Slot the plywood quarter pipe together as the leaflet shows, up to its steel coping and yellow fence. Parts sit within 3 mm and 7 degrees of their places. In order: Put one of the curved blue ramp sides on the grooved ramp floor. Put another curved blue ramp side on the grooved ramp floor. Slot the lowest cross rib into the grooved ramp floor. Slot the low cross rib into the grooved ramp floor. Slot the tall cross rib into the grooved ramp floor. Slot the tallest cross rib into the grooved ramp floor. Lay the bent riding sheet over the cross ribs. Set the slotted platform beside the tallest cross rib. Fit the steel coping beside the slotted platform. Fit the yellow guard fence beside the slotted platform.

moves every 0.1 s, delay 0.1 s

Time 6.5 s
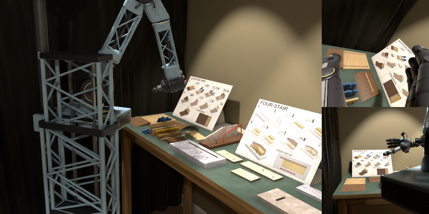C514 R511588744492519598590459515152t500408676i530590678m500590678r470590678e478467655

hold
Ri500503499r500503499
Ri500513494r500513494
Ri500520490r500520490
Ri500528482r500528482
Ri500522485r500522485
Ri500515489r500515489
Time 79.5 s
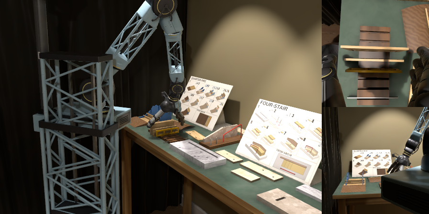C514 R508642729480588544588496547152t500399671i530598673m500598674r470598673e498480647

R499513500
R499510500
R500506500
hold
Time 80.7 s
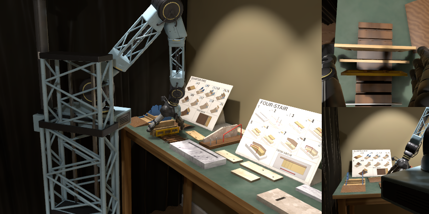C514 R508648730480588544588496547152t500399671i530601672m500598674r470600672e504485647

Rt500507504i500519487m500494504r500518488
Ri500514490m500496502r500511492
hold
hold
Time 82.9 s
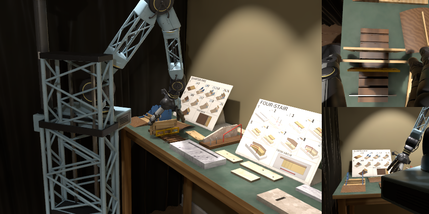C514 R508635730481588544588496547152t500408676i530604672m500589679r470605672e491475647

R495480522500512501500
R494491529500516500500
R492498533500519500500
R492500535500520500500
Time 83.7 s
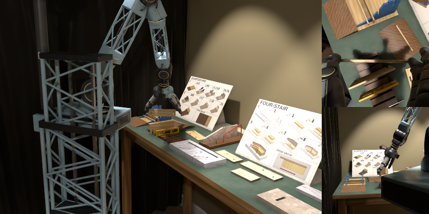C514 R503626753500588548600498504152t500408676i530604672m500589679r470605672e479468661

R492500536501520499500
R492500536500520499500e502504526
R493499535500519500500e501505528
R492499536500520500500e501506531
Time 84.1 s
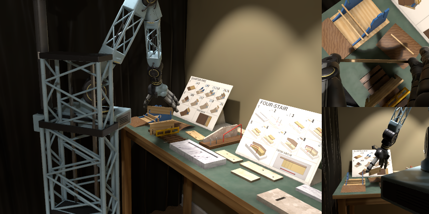C514 R500626767514588546597498476152t500408676i530604672m500589679r470605672e478468673

R492499538500520499500
R492499536500520499500
R492499536500519500500
R492500537500519500500
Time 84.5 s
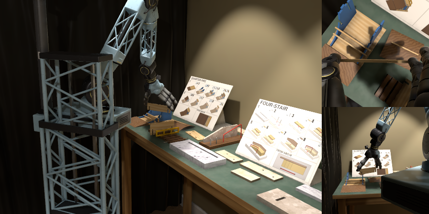C514 R497626782526588540586498449152t500408676i530604672m500589679r470605672e478471686

R492500537500519499500m500494502
R492499536501520499500e506517535
R491500535501519499500
R493502533500518499500
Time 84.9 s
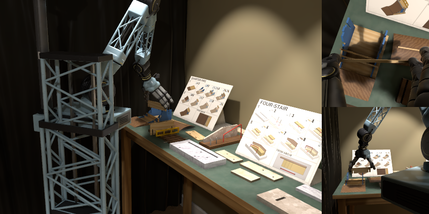C514 R493626797536588531568499427152t500408676i530604672m500589678r470605672e481477700

R493506529500515499500
R495510521500511500500
R498513511501506500500
R500511505
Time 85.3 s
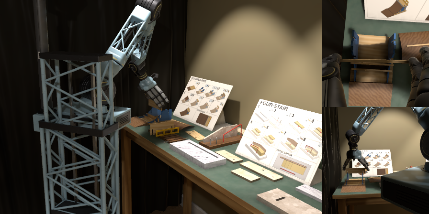C514 R491628809542588522550499413152t500408676i530604672m500589678r470605672e482485714

R499507501
hold
R500501499
hold
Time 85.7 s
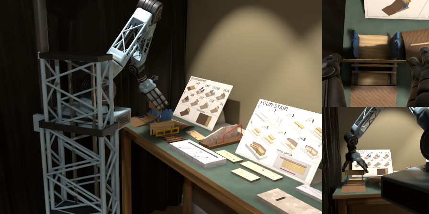C514 R490632810542588522548499412152t500408676i530604672m500589678r470605672e483487717

hold
hold
R500502500
R501505500499500499500
R501507500
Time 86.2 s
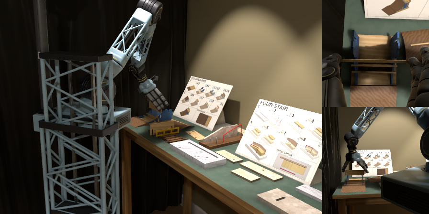C514 R490632810542588522548499412152t500408676i530604672m500589678r470605672e483487717

R501507501
R502505501
R503504501
R502505501
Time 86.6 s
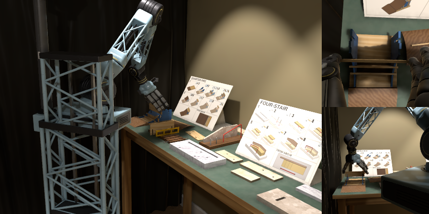C514 R491635810543588522548498412152t500408676i530604672m500589678r470605672e484489719

R500508500
R499511500
R500512500
R500510500
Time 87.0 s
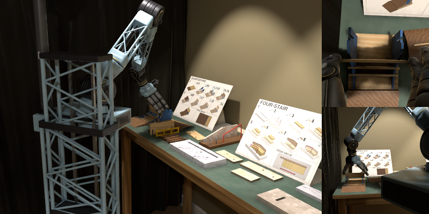C514 R491639810543588522548498412152t500408676i530604672m500589678r470605672e485491721

R500507500
R499505500
R500504500
R500502499
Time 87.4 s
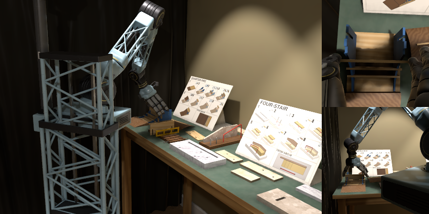C514 R491642810543588522548498412152t500408676i530604672m500589678r470605672e485493723

hold
hold
hold
hold
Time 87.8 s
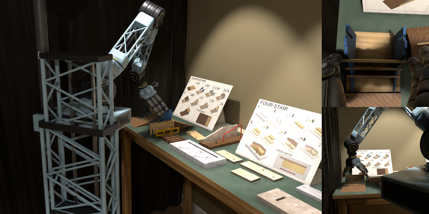C514 R491642810543588522548498412152t500408676i530604672m500589678r470605672e485493723

R500503500
R500507500
R500510500
R500510500
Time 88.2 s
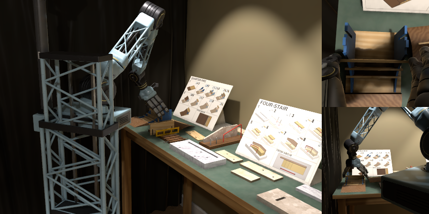C514 R491644810543588522548498412152t500408676i530604672m500589678r470605672e486494724

R500508500
R500505500
hold
hold
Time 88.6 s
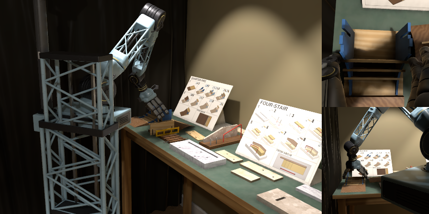C514 R491647810543588522548498412152t500408676i530604672m500590678r470605672e487496726

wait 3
Ri500501499m500496501r500500499
Rt500494497i500505497m500505497r500504497
Rt500487492i500510492m500516491r500508493
Rt500480487i500513490m500523487r500509493
Rt500477483i500509492m500518489r500509492
Rt500482485i500507494m500515489r500508493
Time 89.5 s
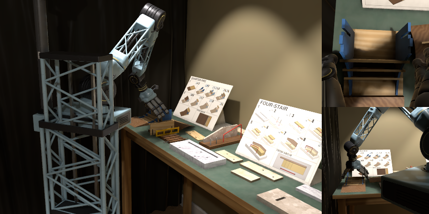C514 R491647810543588522548498412152t500399670i530612666m500603671r470611667e487496726

Rt500488490m500509493
Rt500494495
hold
R500498500500499500500t500503503i500496502m500496502r500496502
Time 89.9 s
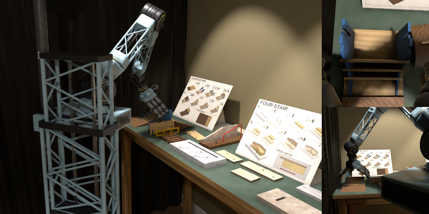C514 R491647810543588522548498412152t500381656i530618660m500618661r470617661e487496726

R500494500500497500500t500507506i500492504m500492505r500492505
R500486499500493500500t500510509i500489507m500489507r500489507
R500478497499488501500t500512510i500489508m500489508r500489508
R502475492499484501500t500512509i500489508m500492505r500489507e501479470
